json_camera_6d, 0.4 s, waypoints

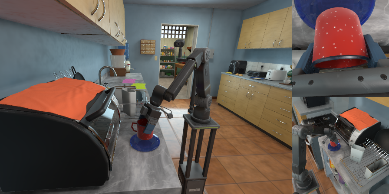R -7 143 655, -40 91 15, 35 30 -89, 79. Camera 1353, 2 -95 -32
{"arm": {"position": [-0.007, 0.143, 0.655], "rotation": [0.849, 0.303, 0.432, 0.348, 0.296, -0.890], "gripper": 0.079}}

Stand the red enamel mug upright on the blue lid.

{"arm": {"position": [-0.007, 0.160, 0.661], "rotation": [0.849, 0.302, 0.433, 0.349, 0.296, -0.889], "gripper": 0.094}}
